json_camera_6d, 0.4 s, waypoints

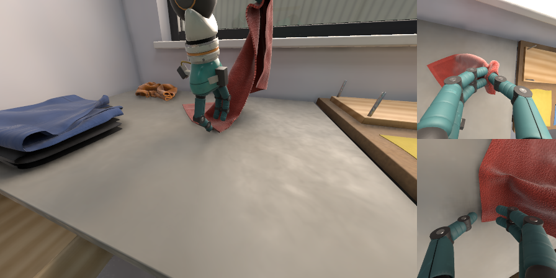R 15 -49 365, 16 70 70, 58 -64 51, 33, tips 0 -25 146, 12 24 147, -12 25 147. L 123 -338 318, 29 56 77, 94 -2 -34, 0, tips 0 11 146, 12 -6 146, -12 -6 147. Base. Head 14 32. Camera 979, 0 -85 -52
{"right": {"position": [0.015, -0.049, 0.365], "rotation": [-0.802, -0.322, 0.504, 0.576, -0.639, 0.509], "gripper": 0.033, "thumb": [0.000, -0.025, 0.146], "index": [0.012, 0.024, 0.147], "middle": [-0.012, 0.025, 0.147]}, "left": {"position": [0.123, -0.338, 0.318], "rotation": [0.172, -0.825, 0.538, 0.941, -0.024, -0.338], "gripper": 0.000, "thumb": [0.000, 0.011, 0.146], "index": [0.012, -0.006, 0.146], "middle": [-0.012, -0.006, 0.147]}, "base": [0.000, 0.000, 0.000], "head": [0.250, 0.550]}

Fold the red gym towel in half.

{"right": {"position": [0.015, -0.041, 0.369], "rotation": [-0.802, -0.322, 0.504, 0.577, -0.639, 0.510], "gripper": 0.033, "thumb": [0.000, -0.026, 0.146], "index": [0.012, 0.025, 0.147], "middle": [-0.012, 0.025, 0.147]}, "left": {"position": [0.123, -0.338, 0.318], "rotation": [0.171, -0.825, 0.538, 0.941, -0.025, -0.337], "gripper": 0.000, "thumb": [0.000, -0.022, 0.125], "index": [0.012, 0.018, 0.133], "middle": [-0.012, 0.019, 0.132]}, "base": [0.000, 0.000, 0.000], "head": [0.252, 0.549]}
